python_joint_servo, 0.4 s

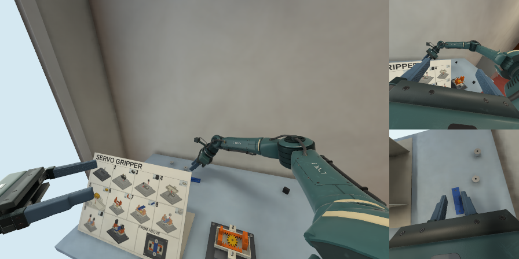R joints 85 52 -104 67 -55 44 -51, 623 -313 899, 41 47 -79, 75 -66 0, 34. L joints 37 38 -20 121 -70 57 -25, 400 49 1164, 9 -99 -7, -99 -9 12, 110. Torso joints 395. Base. Camera 111 -44 1360, 81 -44 -39, -48 -88 0
right.servo_j([1.492, 0.908, -1.811, 1.164, -0.968, 0.770, -0.886])
right.gripper.move(0.034)
left.servo_j([0.652, 0.657, -0.348, 2.120, -1.230, 1.000, -0.438])
left.gripper.move(0.110)
torso.move(0.395)
base.move(0.000, 0.000, 0.000)

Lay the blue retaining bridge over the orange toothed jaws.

right.servo_j([1.393, 0.873, -1.779, 1.095, -0.935, 0.735, -0.974])
